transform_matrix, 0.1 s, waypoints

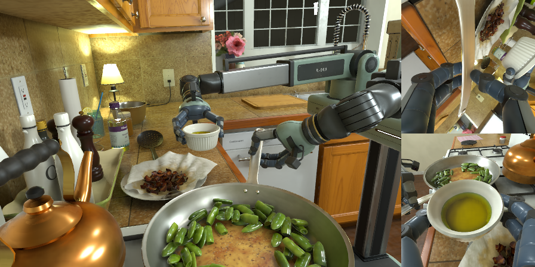R 696 138 159, 3 93 -38, 100 -3 0, 78, tips 0 -51 146, 12 47 146, -12 42 146. L 569 199 114, 51 -67 -54, 67 -8 74, 5, tips 0 11 143, 12 -9 145, -12 -12 146. Camera 794 775 370, -15 -94 -31, -98 17 -5
right matrix: 0.011 1.000 0.028 0.696 0.378 -0.031 0.925 0.138 0.926 0.000 -0.378 0.159; gripper: 0.078; thumb: 0.000 -0.051 0.146; index: 0.012 0.047 0.146; middle: -0.012 0.042 0.146
left matrix: 0.540 0.669 0.511 0.569 0.737 -0.084 -0.671 0.199 -0.406 0.739 -0.538 0.114; gripper: 0.005; thumb: 0.000 0.011 0.143; index: 0.012 -0.009 0.145; middle: -0.012 -0.012 0.146

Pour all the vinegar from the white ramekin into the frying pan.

right matrix: 0.018 0.998 0.066 0.698 0.383 -0.068 0.921 0.209 0.923 0.008 -0.384 0.162; gripper: 0.064; thumb: 0.000 -0.036 0.145; index: 0.012 0.035 0.146; middle: -0.012 0.031 0.146
left matrix: 0.545 0.665 0.511 0.568 0.738 -0.090 -0.669 0.199 -0.399 0.741 -0.540 0.115; gripper: 0.000; thumb: 0.000 0.004 0.140; index: 0.012 -0.003 0.142; middle: -0.012 -0.001 0.142
